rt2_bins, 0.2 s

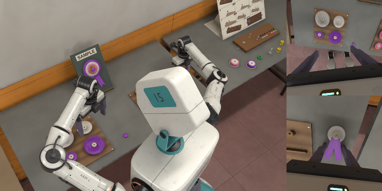R 378 -645 793, -11 4 -99, -30 -96 0, 62. L 439 32 1038, 0 0 -100, 0 -100 0, 128. Base. Camera -184 558 2251, 35 -51 -79, -79 -61 4

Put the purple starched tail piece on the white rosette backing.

0 128 128 128 128 128 128 119 128 128 128 128 128 128 0 128 128 128
